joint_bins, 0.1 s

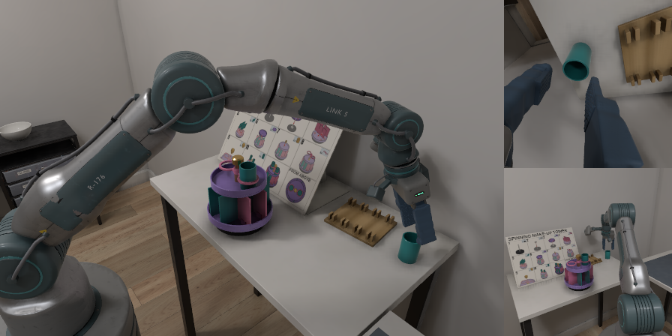R joints 24 44 66 -1 50 4, 726 -313 886, 31 -15 -94, 46 89 1, 50. Torso joints 21. Base. Camera 98 -618 1370, 49 72 -49, 82 -57 -2

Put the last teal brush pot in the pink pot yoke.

128 129 130 128 124 128 142 128 128 128 128
